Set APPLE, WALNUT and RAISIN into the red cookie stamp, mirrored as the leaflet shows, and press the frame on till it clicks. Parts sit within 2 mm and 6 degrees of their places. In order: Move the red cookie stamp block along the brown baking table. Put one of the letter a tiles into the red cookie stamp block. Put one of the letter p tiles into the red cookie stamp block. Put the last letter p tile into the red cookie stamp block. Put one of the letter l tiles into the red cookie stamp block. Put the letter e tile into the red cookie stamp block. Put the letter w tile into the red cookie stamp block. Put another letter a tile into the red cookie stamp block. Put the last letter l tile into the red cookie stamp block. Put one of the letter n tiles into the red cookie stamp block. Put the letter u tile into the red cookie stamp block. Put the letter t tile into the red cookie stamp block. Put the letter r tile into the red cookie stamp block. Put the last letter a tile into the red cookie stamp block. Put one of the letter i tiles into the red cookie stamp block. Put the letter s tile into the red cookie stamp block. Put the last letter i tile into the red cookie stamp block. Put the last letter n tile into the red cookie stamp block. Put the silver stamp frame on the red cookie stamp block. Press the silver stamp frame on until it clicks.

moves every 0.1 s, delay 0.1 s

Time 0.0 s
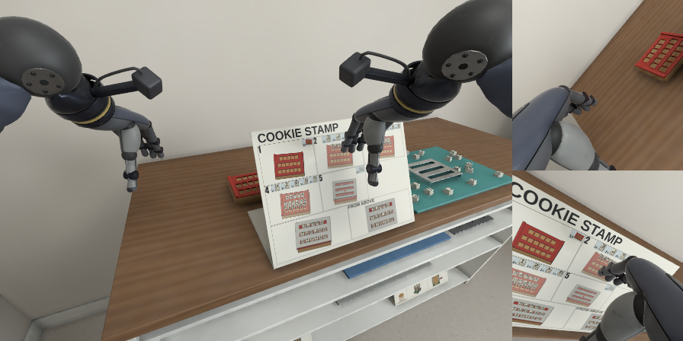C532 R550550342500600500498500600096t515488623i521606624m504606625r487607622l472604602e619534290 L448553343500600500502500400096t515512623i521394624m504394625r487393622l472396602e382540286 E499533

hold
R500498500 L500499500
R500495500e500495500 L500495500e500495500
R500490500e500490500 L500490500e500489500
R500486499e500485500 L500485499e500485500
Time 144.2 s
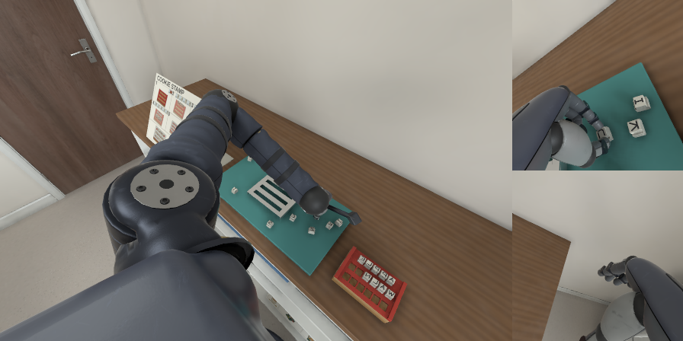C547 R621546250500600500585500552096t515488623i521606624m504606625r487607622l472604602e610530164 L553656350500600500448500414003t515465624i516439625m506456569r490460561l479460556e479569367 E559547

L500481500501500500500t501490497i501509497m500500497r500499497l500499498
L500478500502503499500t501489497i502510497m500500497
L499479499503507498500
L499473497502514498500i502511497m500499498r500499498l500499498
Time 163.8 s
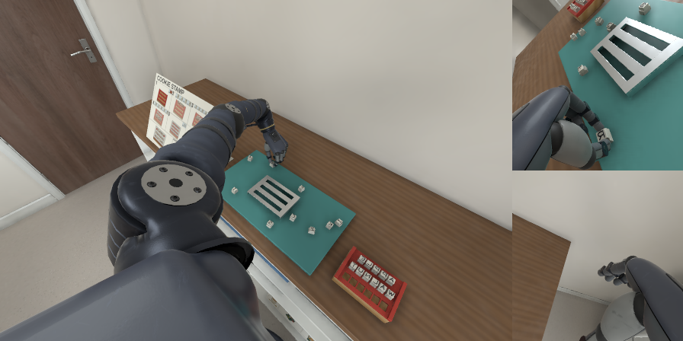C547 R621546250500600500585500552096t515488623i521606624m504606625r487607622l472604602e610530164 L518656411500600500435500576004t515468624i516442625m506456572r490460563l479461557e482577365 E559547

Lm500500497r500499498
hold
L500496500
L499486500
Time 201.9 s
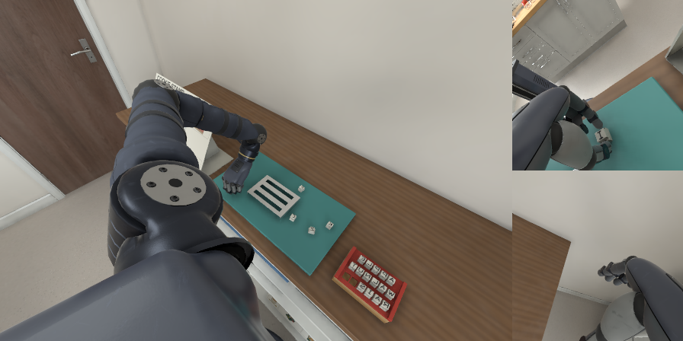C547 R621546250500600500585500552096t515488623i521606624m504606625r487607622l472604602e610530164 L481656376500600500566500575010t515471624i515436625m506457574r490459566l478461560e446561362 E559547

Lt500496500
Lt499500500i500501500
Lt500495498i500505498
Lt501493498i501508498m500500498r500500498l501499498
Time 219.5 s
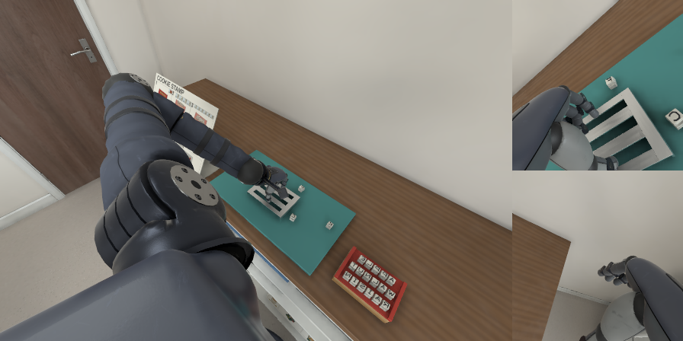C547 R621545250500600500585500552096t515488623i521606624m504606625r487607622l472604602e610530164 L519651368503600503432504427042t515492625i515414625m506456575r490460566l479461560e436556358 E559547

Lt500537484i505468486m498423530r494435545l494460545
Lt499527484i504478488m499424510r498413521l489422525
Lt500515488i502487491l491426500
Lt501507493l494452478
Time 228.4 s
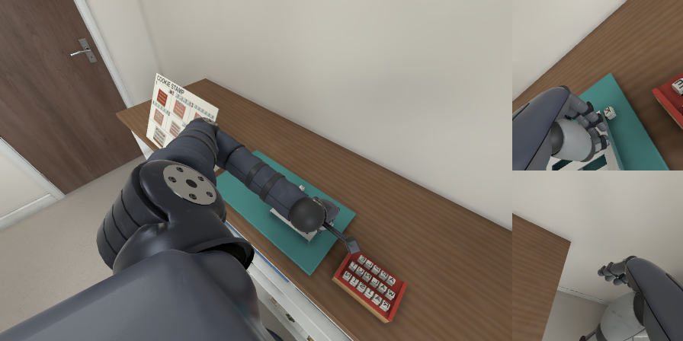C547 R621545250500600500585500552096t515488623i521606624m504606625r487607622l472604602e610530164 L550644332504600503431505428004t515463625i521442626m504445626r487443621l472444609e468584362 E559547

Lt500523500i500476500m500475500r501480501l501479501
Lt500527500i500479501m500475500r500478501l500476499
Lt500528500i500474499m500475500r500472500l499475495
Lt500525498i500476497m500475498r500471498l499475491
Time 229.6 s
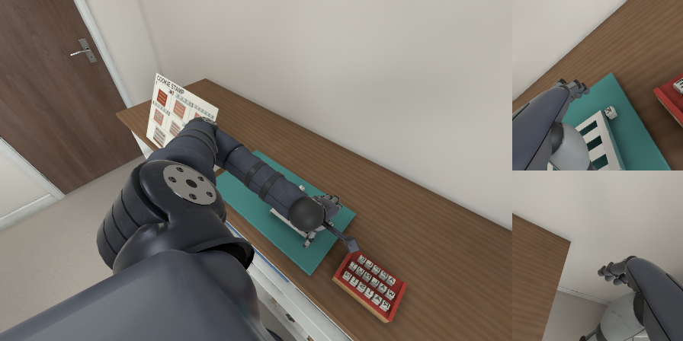C547 R621545250500600500585500552096t515488623i521606624m504606625r487607622l472604602e610530164 L549644332503600503431505427096t515533610i521377613m504373612r487373608l471382591e467584362 E559547

L484497522500499500500t500497502i500504503m500505504r500505504
L480502527m500502502r500503502
L479509527t500501499m500502501
L483513522t500499501
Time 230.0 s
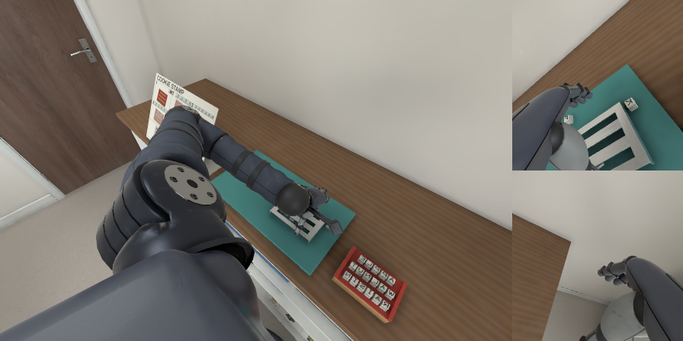C547 R621545250500600500585500552096t515488623i521606624m504606625r487607622l472604602e610530164 L542644342503600503432505427096t515527614i521382617m504381618r488381614l472385594e457577363 E559547

L491514512t500497502
L497512504t500499500i500501500m500501500
L500508501t500499500i501500500m500499500
Lt500499501m500499500
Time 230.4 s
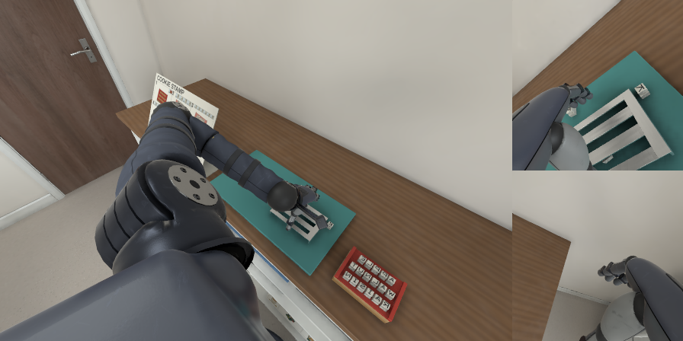C547 R621545250500600500585500552096t515488623i521606624m504606625r487607622l472604602e610530164 L538650347503600503432504427096t515525615i521383617m504382618r488381614l472385594e452574362 E559547

Lm500499500
hold
Lm500501500
hold
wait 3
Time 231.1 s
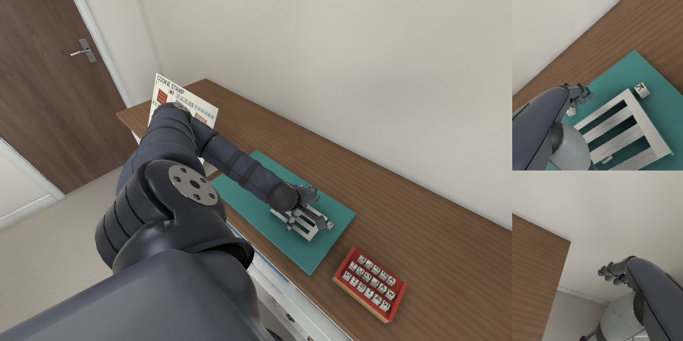C547 R621545250500600500585500552096t515488623i521606624m504606625r487607622l472604602e610530164 L538650347503600503432505427096t515524616i521382617m504382618r488381614l472385594e452574362 E559547

L501500500
hold
L500500500
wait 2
L500505501499500501500
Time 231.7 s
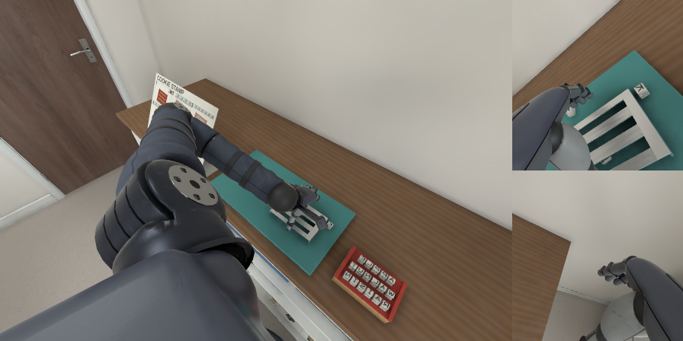C547 R621545250500600500585500552096t515488623i521606624m504606625r487607622l472604602e610530164 L539650347503600503432505427096t515524616i521382617m504382618r488381614l472385594e452574362 E559547

L500510502498499502500
L500511502498499502500
L500510501
L500509500
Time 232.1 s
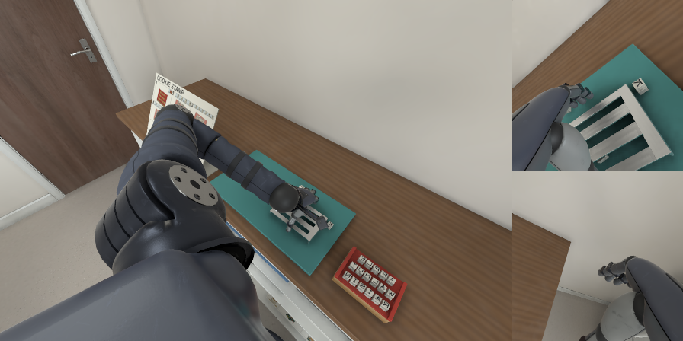C547 R621545250500600500585500552096t515488623i521606624m504606625r487607622l472604602e610530164 L539654348501600501433501426096t515524616i521382617m504382618r488381614l472385594e453575362 E559547

L500508499
L500507499
L500506500
hold
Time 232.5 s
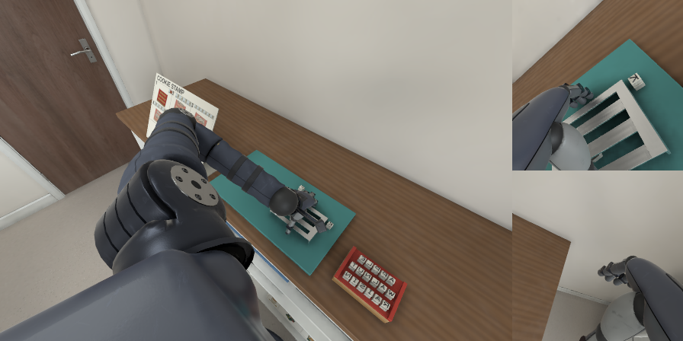C547 R621545250500600500585500552096t515488623i521606624m504606625r487607622l472604602e610530164 L539658348501600501433501426096t515524616i521382617m504382618r488381614l472385594e454577361 E559547

hold
Lt500499500i500504502m500503502r500503502l500503503
Lt500495503i500506504m500505504r500505503l500505504
Lr500505503
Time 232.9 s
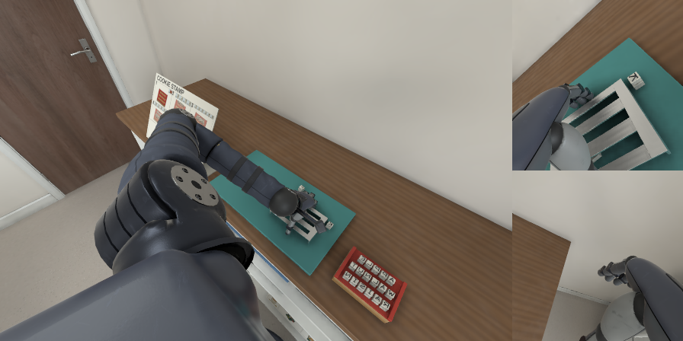C547 R621545250500600500585500552096t515488623i521606624m504606625r487607622l472604602e610530164 L539658348501600501433501426096t515524616i521384618m504383619r488382615l472387596e454578361 E559547

Li500505503m500505503r500505503l500504503
Lt500498501i500506503m500506503r500504503l500504503
Lt500498501i500506503m500506503r500504503l500504503
Li499500500m500505503r500504503l500506504
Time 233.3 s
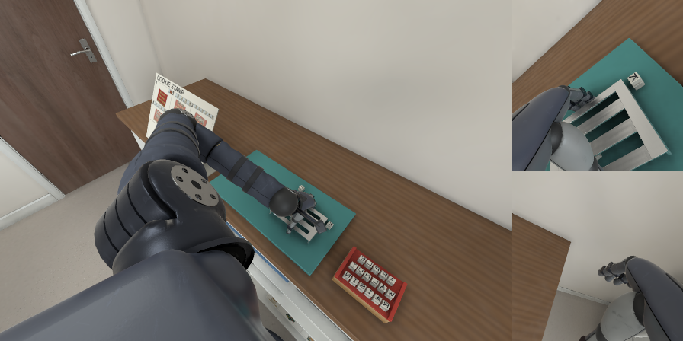C547 R621545250500600500585500552096t515488623i521606624m504606625r487607622l472604602e610530164 L539658348501600501433501426096t515519619i521390622m504389623r488388619l472392600e454578361 E559547

Lt500499500m500506502r500506502l500505503
Li500499499m500507501r500506501l500504502
Lr500506500
Lr500499500
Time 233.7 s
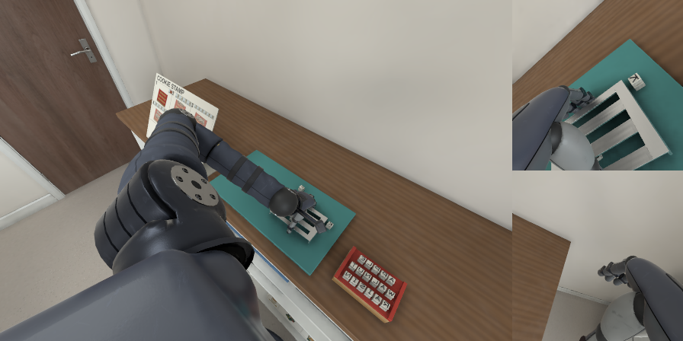C547 R621545250500600500585500552096t515488623i521606624m504606625r487607622l472604602e610530164 L539658348501600501433502426096t515519619i521389622m504392625r488394621l472399604e454578361 E559547

Lm500504501l500499499
Ll500498499
Lr500499500
hold
Lt500497501i500502501m500499500r500501500
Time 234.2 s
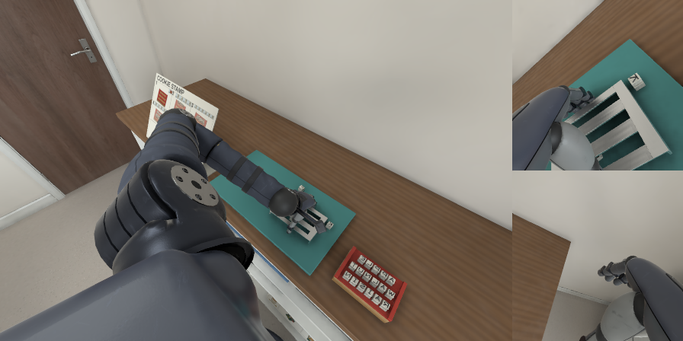C547 R621545250500600500585500552096t515488623i521606624m504606625r487607622l472604602e610530164 L539658348502600501433502426096t515519619i521389621m504393625r487392621l472397603e454578361 E559547

Lt500493502i500504501m500501500
hold
Lm500502501l500501501
Lt500498501m500503501
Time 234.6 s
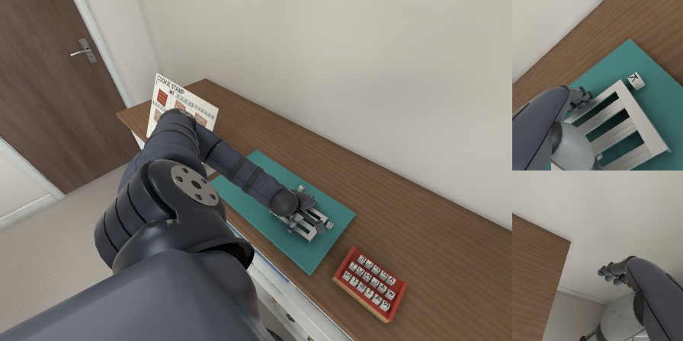C547 R621545250500600500585500552096t515488623i521606624m504606625r487607622l472604602e610530164 L539658348501600501433502426096t515515621i521390621m504392624r487392621l472397603e454578361 E559547

hold
Lt499498501
L499499500
L499497500
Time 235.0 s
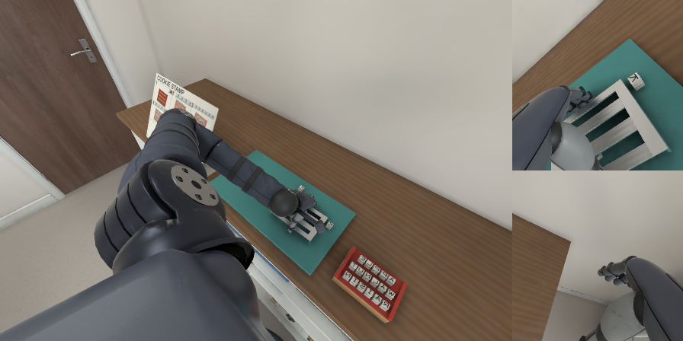C547 R621545250500600500585500552096t515488623i521606624m504606625r487607622l472604602e610530164 L539658348501600501433502426096t515515621i521390621m504393625r487391621l472398603e454578361 E559547

L500493501501500499500
L500489500502501498500
L500486499
L500483500501500499500
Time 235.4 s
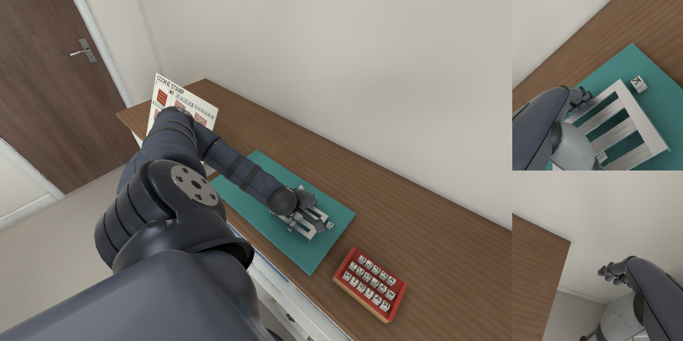C547 R621545250500600500585500552096t515488623i521606624m504606625r487607622l472604602e610530163 L538654347503600503432504427096t515515621i521390621m504393625r487392621l472398603e453576361 E559547

L500484500
L500488500t499498500i500504502r500502501
L500493500
hold
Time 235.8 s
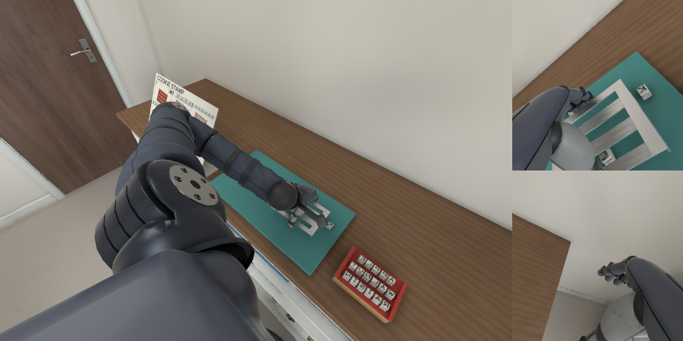C547 R621545250500600500585500552096t515488623i521606624m504606625r487607622l472604602e610530164 L538648348503600503432505427096t515515621i521390621m504393625r487392621l472398603e451574362 E559547

hold
Lm500501500r500503501
L501499500
L503496497e505500501
L505493493500500501500e509501502
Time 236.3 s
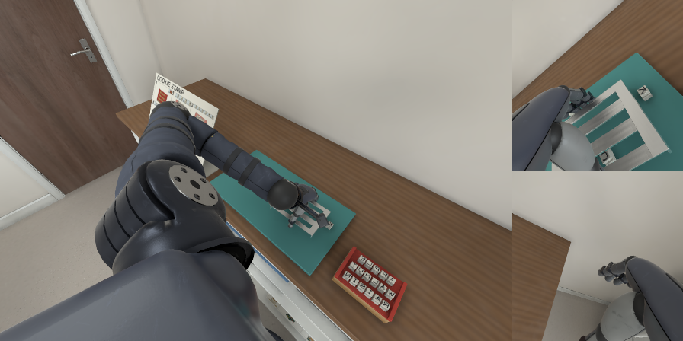C547 R621545250500600500585500552096t515488623i521606624m504606625r487607622l472604602e610530164 L539648348503600503432505427096t515516620i521391622m504394625r487393621l472398603e451573362 E559547

L510493486
L516494480
L522495474
L525496469
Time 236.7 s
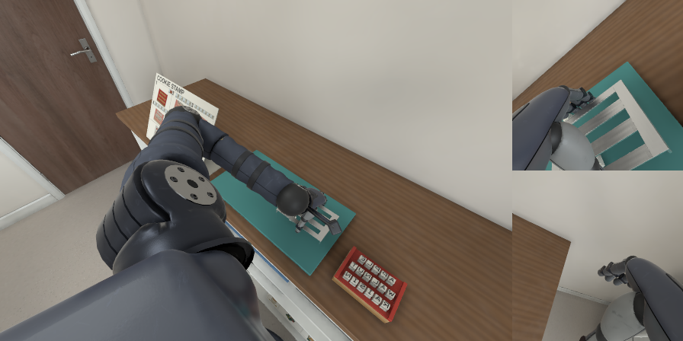C547 R621545250500600500585500552096t515488623i521606624m504606625r487607622l472604602e610530164 L544645341503600503432504427096t515516620i521391622m504394625r487393621l472398603e457577362 E559547

L526497467
L527498467e543524493
L527499466e544522490
L526499466e543522486
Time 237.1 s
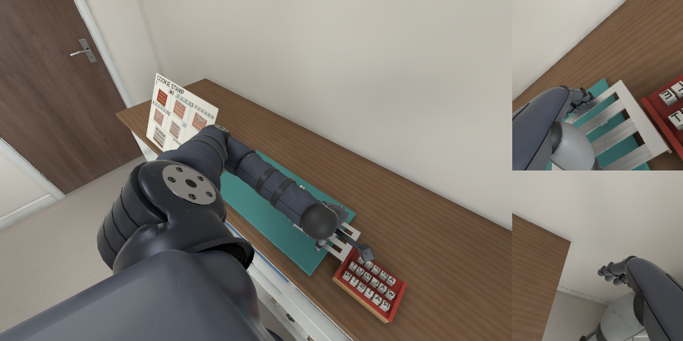C547 R621545250500600500585500552096t515488623i521606624m504606625r487607622l472604602e610530164 L556644326503600503432504427096t515516620i521391622m504394625r487393621l472398603e475588360 E559547

L526500467e542521484
L526500467e541518481
L526500467e539516479
L526501467e538514477
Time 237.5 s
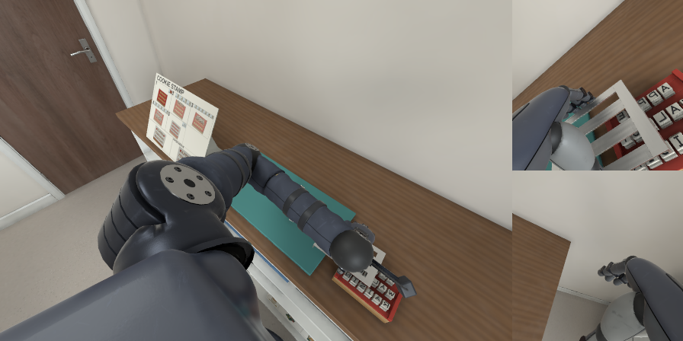C547 R621545250500600500585500552096t515488623i521606624m504606625r487607622l472604602e610530164 L568644311502600503432504427096t515516620i521391622m504394625r487393621l472398603e494598353 E559547

L523502471e533511478
L520502476e526508481
L514503482
L508503488
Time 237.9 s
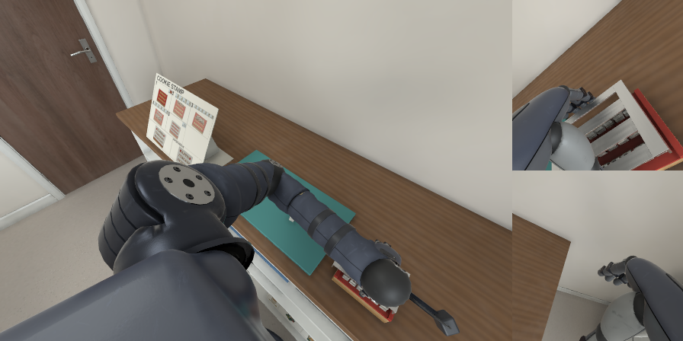C547 R621545250500600500585500552096t515488623i521606624m504606625r487607622l472604602e610530164 L578645299502600503432504427096t515516620i521391622m504394625r487393621l472398603e508603344 E559547

L504503494
L501502498
hold
L500500500
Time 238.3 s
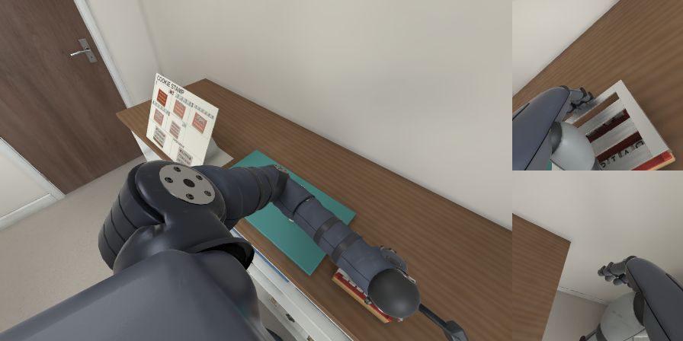C547 R621545250500600500585500552096t515488623i521606624m504606625r487607622l472604602e610530164 L580647297502600503432504427096t515516620i521391622m504394625r487393621l472398603e511604341 E559547

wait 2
L500504500501501498500
L500509500503502497500
L500509500
L500507500
